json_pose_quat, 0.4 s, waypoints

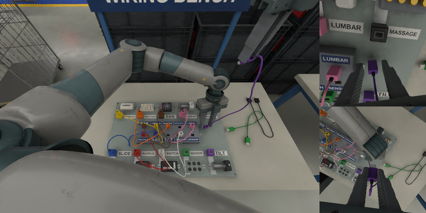R 494 -111 419, 0 1 -100, 66 -75 0, 19. L 458 -113 37, -27 -13 -95, 55 -83 -4, 39. Base. Head 19 57. Camera 122 21 644, 51 17 -84, 32 -95 0
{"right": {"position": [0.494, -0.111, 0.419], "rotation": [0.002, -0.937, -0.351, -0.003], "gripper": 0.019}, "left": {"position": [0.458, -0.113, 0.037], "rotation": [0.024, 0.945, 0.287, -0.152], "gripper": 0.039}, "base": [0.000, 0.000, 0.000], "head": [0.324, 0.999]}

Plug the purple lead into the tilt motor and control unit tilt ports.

{"right": {"gripper": 0.000}, "left": {"gripper": 0.000}}
